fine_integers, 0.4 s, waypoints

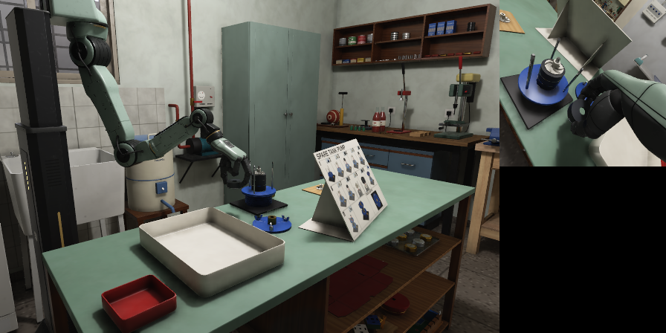R 402 -474 129, 0 0 -100, 42 -91 0, 51, tips 20 21 149, 31 90 150, 8 91 150, -13 51 68. Base. Camera -359 -1410 457, 65 73 -22, 75 -67 0
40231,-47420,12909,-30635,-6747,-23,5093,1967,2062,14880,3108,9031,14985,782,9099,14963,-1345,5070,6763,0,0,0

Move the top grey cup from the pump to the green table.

38662,-47423,5381,-30683,-6735,-37,3609,1967,4062,14480,2986,8103,14889,782,8164,14786,-1345,5170,6763,-14,0,-6
